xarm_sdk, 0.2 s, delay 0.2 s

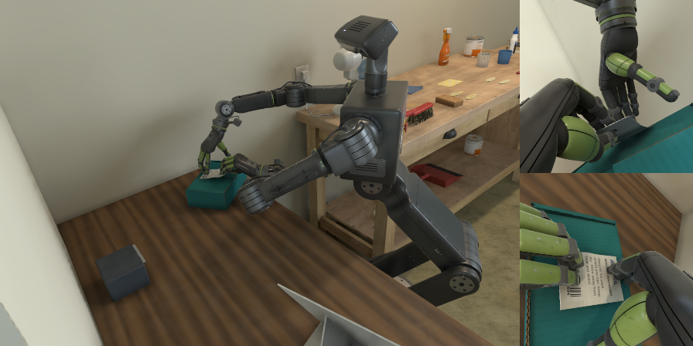R 607 26 101, -8 -8 -99, 47 88 -11, 96, tips 15 -12 123, 21 106 124, 4 106 125, -12 106 122, -27 103 103. L 557 60 103, 90 12 -42, -41 -8 -91, 0, tips 15 -42 123, 22 -53 124, 4 -55 124, -12 -52 121, -28 -54 109. Base. Camera -109 1133 778, 38 -78 -49, -92 -38 -10
right.set_servo_cartesian([607.3, 26.2, 100.8, -173.6, -1.9, 151.5])
right.set_gripper_position(850)
right.move_thumb(15.1, -12.2, 122.9)
right.move_index(21.1, 105.6, 124.2)
right.move_middle(4.2, 106.0, 124.9)
right.move_ring(-12.2, 106.4, 121.8)
right.move_little(-27.5, 103.1, 102.9)
left.set_servo_cartesian([556.8, 59.8, 103.1, -115.0, -1.5, -81.7])
left.set_gripper_position(0)
left.move_thumb(14.9, -42.1, 123.2)
left.move_index(21.8, -52.7, 124.1)
left.move_middle(4.1, -54.8, 123.6)
left.move_ring(-12.2, -52.2, 120.6)
left.move_little(-27.6, -53.8, 109.3)
base.move(0.0, 0.0, 0.0)

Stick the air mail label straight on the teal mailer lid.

right.set_servo_cartesian([606.6, 26.1, 95.9, -173.6, -1.9, 151.5])
right.move_thumb(15.1, -12.5, 123.4)
right.move_index(20.9, 105.6, 124.3)
right.move_middle(4.2, 105.9, 124.9)
right.move_ring(-12.2, 106.5, 121.7)
right.move_little(-27.8, 104.7, 102.6)
left.set_servo_cartesian([556.9, 59.7, 103.1, -115.0, -1.5, -81.7])
left.move_thumb(16.7, -49.2, 121.0)
left.move_index(21.1, -47.0, 121.7)
left.move_middle(4.2, -52.2, 122.2)
left.move_ring(-12.6, -52.0, 120.5)
left.move_little(-27.6, -54.1, 109.3)
